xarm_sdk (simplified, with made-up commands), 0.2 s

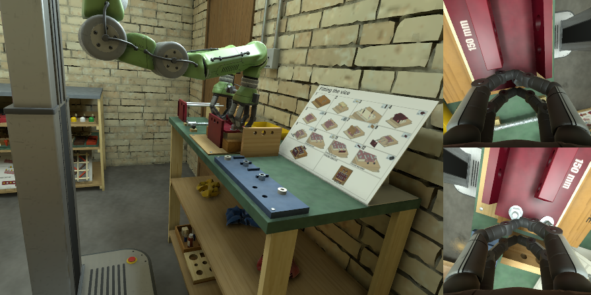R 515 -111 944, -8 7 -99, 94 33 -6, 0, tips 17 0 140, 18 6 143, -18 5 144, -18 -5 143. L 507 84 942, -13 -6 -99, -98 18 12, 0, tips 20 0 139, 18 -6 143, -18 -5 145, -18 5 145. Base. Camera 94 -974 1153, 36 88 -29, 93 -36 8
right.set_servo_cartesian([514.7, -110.7, 943.9, -176.8, -5.4, 109.2])
right.set_gripper_position(0)
right.move_thumb(16.9, -0.3, 140.4)
right.move_index(18.4, 6.0, 143.2)
right.move_middle(-18.4, 4.7, 143.7)
right.move_ring(-18.4, -4.9, 143.4)
left.set_servo_cartesian([506.8, 83.9, 942.4, 173.2, -4.8, -99.8])
left.set_gripper_position(0)
left.move_thumb(19.6, -0.3, 139.3)
left.move_index(18.4, -6.2, 143.1)
left.move_middle(-18.4, -4.8, 145.1)
left.move_ring(-18.4, 4.6, 145.0)
base.move(0.0, 0.0, 0.0)

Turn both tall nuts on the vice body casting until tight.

right.set_servo_cartesian([507.4, -103.7, 944.1, -174.3, -5.3, 103.8])
right.set_gripper_position(1)
right.move_thumb(18.0, 8.8, 135.0)
right.move_index(18.4, -19.6, 126.8)
right.move_middle(-18.4, -25.8, 124.4)
right.move_ring(-18.4, 24.6, 124.6)
left.set_servo_cartesian([507.3, 91.8, 943.2, 175.2, -5.4, -105.8])
left.move_thumb(18.3, -8.7, 135.2)
left.move_index(18.4, 20.2, 126.8)
left.move_middle(-18.4, 28.2, 123.2)
left.move_ring(-18.4, -27.9, 123.0)
base.move(0.0, 0.1, 0.0)
